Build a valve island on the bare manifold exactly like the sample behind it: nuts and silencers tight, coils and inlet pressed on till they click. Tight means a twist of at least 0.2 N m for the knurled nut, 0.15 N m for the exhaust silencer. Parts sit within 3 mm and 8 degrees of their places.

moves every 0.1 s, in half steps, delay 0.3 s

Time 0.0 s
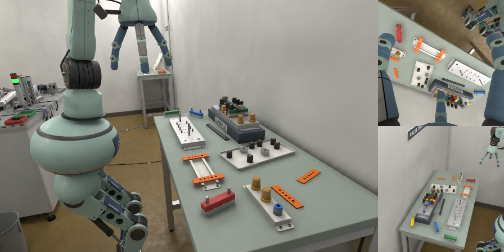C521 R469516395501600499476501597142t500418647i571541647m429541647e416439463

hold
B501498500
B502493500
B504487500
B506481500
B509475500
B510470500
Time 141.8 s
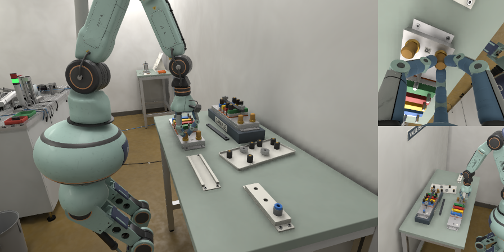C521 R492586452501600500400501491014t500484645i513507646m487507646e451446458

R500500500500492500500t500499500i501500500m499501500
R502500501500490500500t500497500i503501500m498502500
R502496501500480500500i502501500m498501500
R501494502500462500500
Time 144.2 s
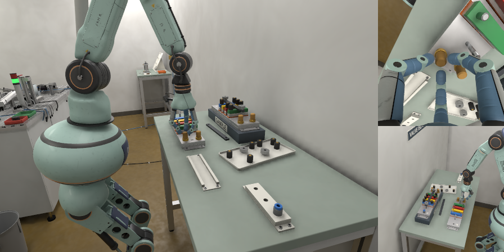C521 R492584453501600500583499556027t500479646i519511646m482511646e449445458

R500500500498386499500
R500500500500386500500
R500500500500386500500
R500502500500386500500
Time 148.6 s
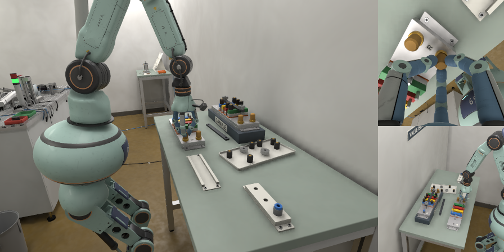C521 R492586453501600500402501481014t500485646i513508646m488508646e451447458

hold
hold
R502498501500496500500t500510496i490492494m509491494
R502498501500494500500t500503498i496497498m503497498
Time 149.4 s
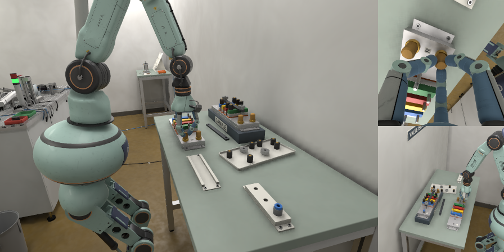C521 R492586453501600500401501489016t500484646i514509646m487508646e451446458

R500492500500430500500
R500490500500402500500i501501500m498500500
R500492500500390500500t500499500
R500498500500386500500i501501500
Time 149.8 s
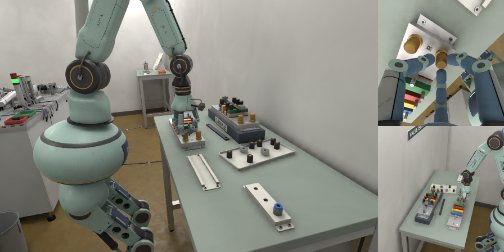C521 R492585453501600500409501458023t500480646i517510646m484510646e450446458

R500500500500384500500m499501501
R500500500500384500500
R500500500502384501500
R500500500502386501500
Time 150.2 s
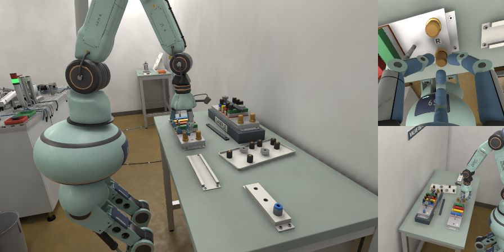C521 R492584453501600500470500404025t500479646i518510646m483510646e449445458

R500500500500384500500
R500500500500388500500
R500500500500386500500
R500502500500386500500
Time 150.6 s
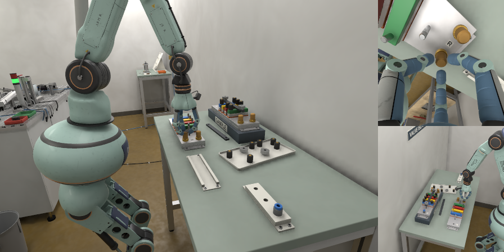C521 R492584453501600500554500416026t500479646i518511646m482511647e449445458

R500500500500386500500
R500500500500386500500
R500500500500388500500
R500500500500386500500
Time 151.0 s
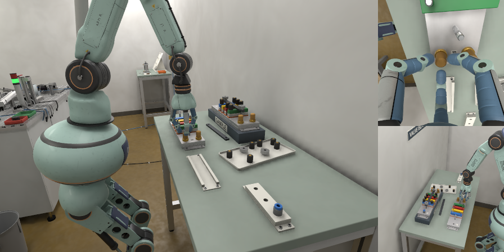C521 R492584453501600500599499487026t500479646i518511646m482511647e449445458

R500500500500386500500
R500500500500386500500
R500500500498388499500
R500500500498388499500
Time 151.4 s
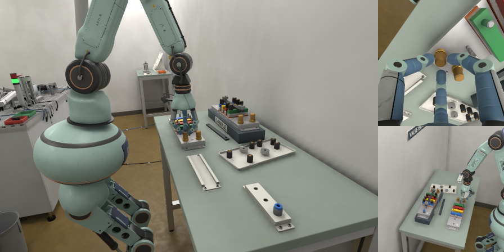C521 R492584453501600500574499567026t500479646i518511646m482511647e449445458

R500500500500384500500
R500500500500386500500
R500500500500386500500
R500502500500384500500
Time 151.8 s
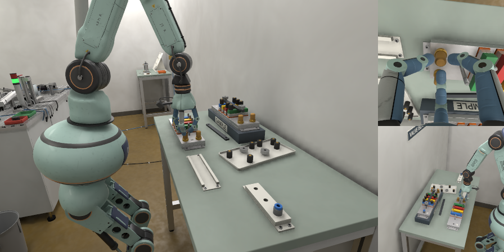C521 R492584453501600500498500600026t500479646i518511646m482511647e449445458

R500508500500386500500
R500514500500394500500
R500510500500434500500
R500504500500476500500
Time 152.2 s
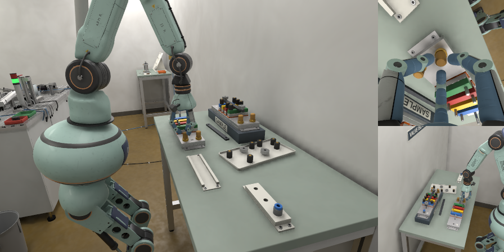C521 R492585453501600500423501564026t500479646i518511646m482511647e450446458

R500500500
hold
Rt500505500i496498500m505497500
R500500500500502500500
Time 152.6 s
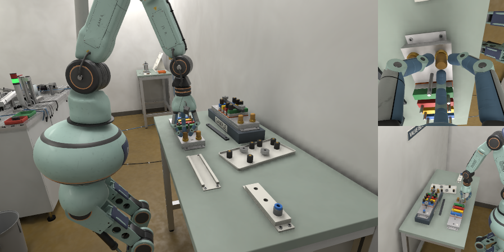C521 R492586453501600500408501538026t500479646i518511646m482511647e451446458

R500500500500506500500t500505500i496498500m505497500
R500500500500512500500t500505500i496497500m505497500
R500500500500524500500t500501499i499499499m502498499
R500500500500560500500t500505497i493496496m508495495
R500500500500596500500t500510494i486493492m513491491
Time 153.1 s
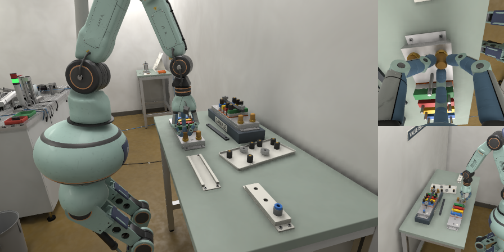C521 R492586453501600500409501542018t500483647i515509647m486508647e451446458

R500500500500612500500t500513494i483491491m516490490
R500500500500618500500i483492491
R500500500500618500500
R498498499500616500500m514490491
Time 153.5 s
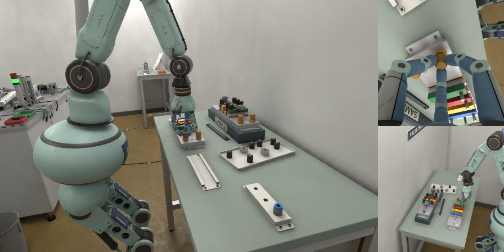C521 R492586453501600500442501582015t500484646i515508646m488508646e451446458

R498498499500616500500
R499500502500616500500
R499500502500614500500
R499498502500616500500
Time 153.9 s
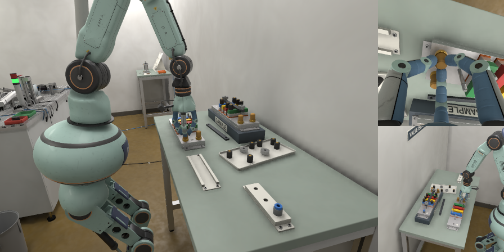C521 R492586452501600500527500596014t500485646i514508646m488507646e451446458

R499500502502618501500
R499500502502618501500
R499498502500616500500i486492492m516491491
R499498502500616500500
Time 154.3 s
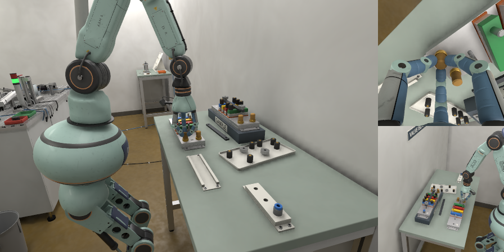C521 R492587452501600499591499541014t500484646i513508646m487507646e452447458

R499500502500616500500
R501500502500616500500
R501498502500616500500
R501500502501616498500
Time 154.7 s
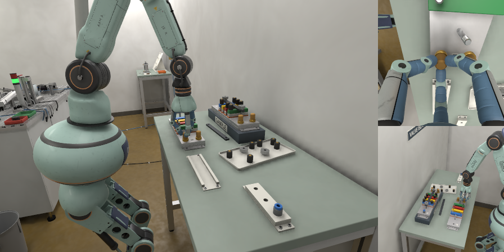C521 R492587452501600500590499456014t500485646i513508646m487507647e452447458

R501500502501616498500
R502498501500616500500
R502500501500618500500
R502500501500616500500
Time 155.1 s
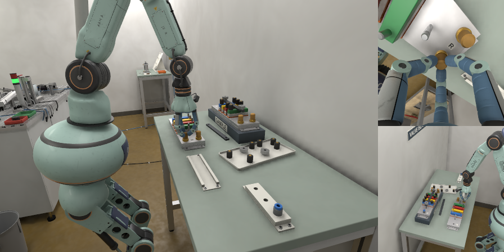C521 R492587453501600500524500403014t500485646i513508646m487508647e451447458

R502500501500616500500
R502500501500616500500
R502500501498616499500
R500500500498608499500
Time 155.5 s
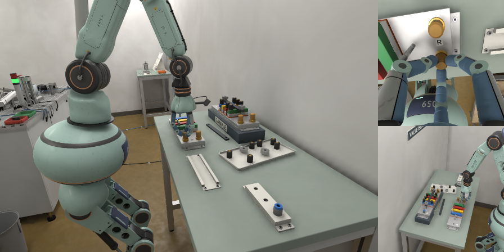C521 R492587453501600500440501420014t500485646i514508646m488508647e452447458

R500500500500570500500
hold
R500500500500504500500t500510495i487493493m512491492
Rt500508496i489494494m510492493
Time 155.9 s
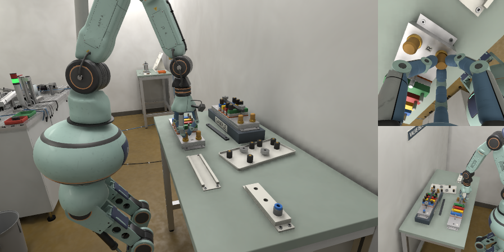C521 R492587453501600500401501488014t500485646i514508646m488508646e452447458

hold
Rt500506497i492496496m508494496
R500498500500498500500t500502499i497499499m503498499
R500498500500494500500t500499500i501500500m499501500
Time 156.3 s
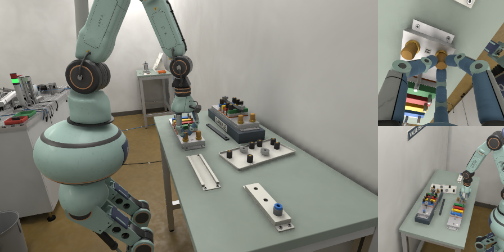C521 R492587453501600500400501492015t500485646i514508646m488508646e452447458

R500500500500494500500t500497500i503501500m498502500
R500500500500490500500t500496500i503502500m497502500
R500496500500478500500
R500494500500462500500i501501500m497501500
R500492500500432500500
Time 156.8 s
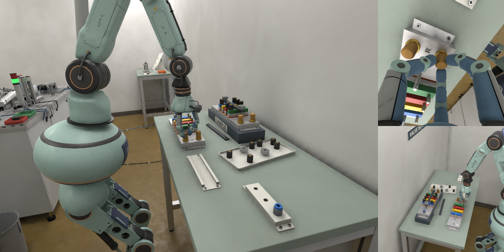C521 R492587453501600500401501488019t500482646i516509646m486509647e451447458

R500490500500404500500
R500494500500392500500t500499500i501500500
R500498500500390500500m499500500
R500500500500388500500
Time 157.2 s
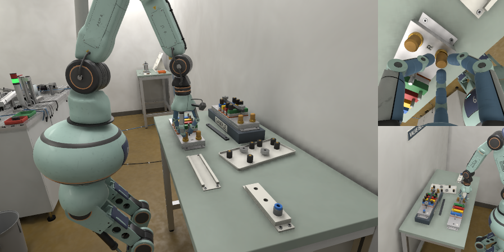C521 R492585453501600500413501450024t500480646i517510646m483510647e450446458

R500500500500388500500
R500500500500388500500
R500500500500388500500
R501500498500388500500
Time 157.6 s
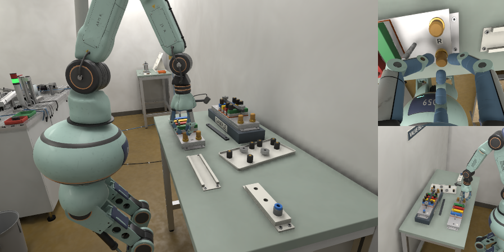C521 R492585453501600500478500402026t500479646i518510646m482510647e449445458

R501500498499388502500
R500500500499388502500
R502500501500390500500
R500500500500390500500
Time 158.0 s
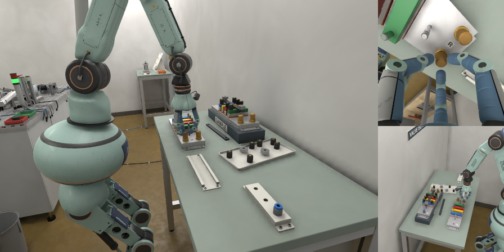C521 R492585453501600500559499419026t500479646i518510647m482510647e450446458

R500502500500388500500
R500508500500388500500
R500514500500396500500
R500510500499436502500
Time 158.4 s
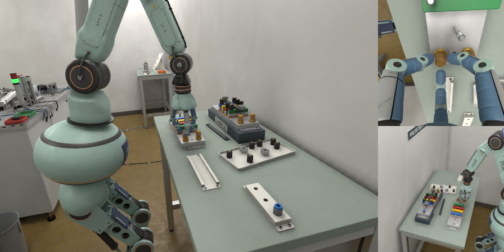C521 R492585453501600500599499489026t500479646i518510647m482510647e450446458

R500504500500476500500
R500500500500496500500
hold
hold
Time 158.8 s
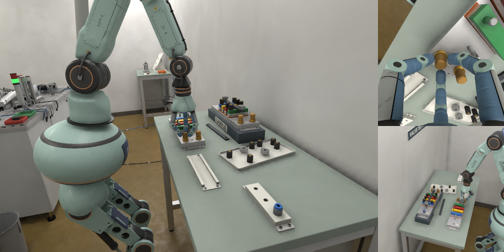C521 R492587453501600500588500547026t500479646i518510647m482510647e452447458

Rt500504500i496498500m505498500
hold
Rt500504500i496498500m505497500
Rt500504500i496497500m505497500
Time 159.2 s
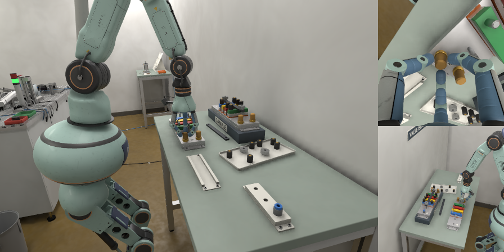C521 R492587453501600500588500548025t500480646i518510647m482510647e452447458

Rt500499500i496497500m501499500
Rt500503499i496498498m504497498
Rt500509495i489494493m513493492
Rt500513494i485492491m517490490
R500500500500502500500
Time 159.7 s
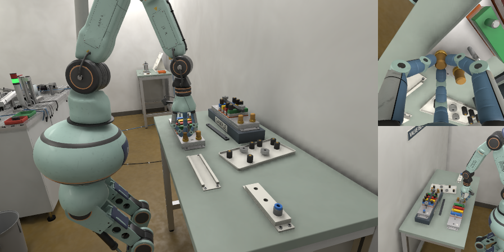C521 R492587453501600500588500548017t500482647i514508647m486508647e452447458

R499498502500514500500i486492492
R499498502500530500500m515491491
R500500500500558500500t500512494i485491491m516490490
R500500500500584500500t500514493i483490489m518489488
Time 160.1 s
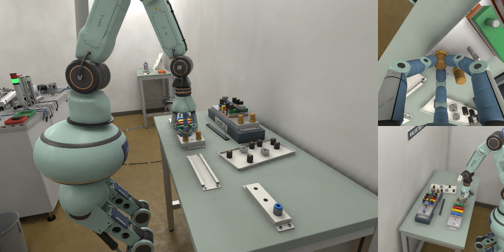C521 R492587453501600500590500544014t500484646i513507646m487507647e452447458

R499498502500598500500t500515492i481489488m520488487
R499498502500598500500t500516492i480489487m521487486
R499500502500598500500
R499498502500594500500
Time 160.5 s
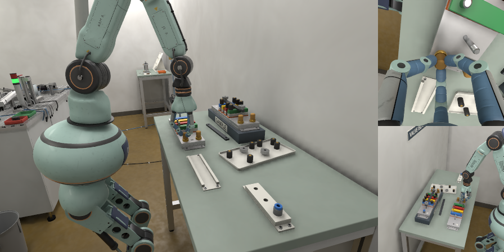C521 R492587452500600500599499488014t500484646i513507646m487507646e452447458

R499498502501574498500
R499498502501550498500
R499498502500540500500
R501498502500538500500
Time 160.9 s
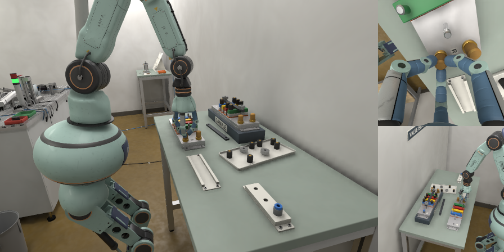C521 R492587452501600500571499429014t500485646i513508646m488508646e452447458

R501498502500538500500
R499498502500538500500
R499498502500536500500
R501498502500538500500
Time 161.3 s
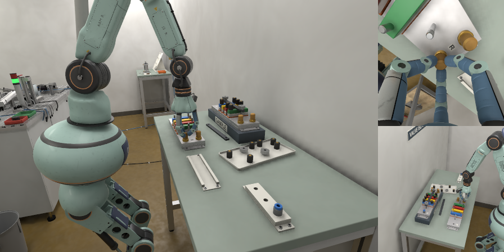C521 R492587452501600500547500412014t500485646i513508646m488508646e452447458

R501498502500538500500
R501498502501538498500
R501498502501538498500
R502498501500538500500
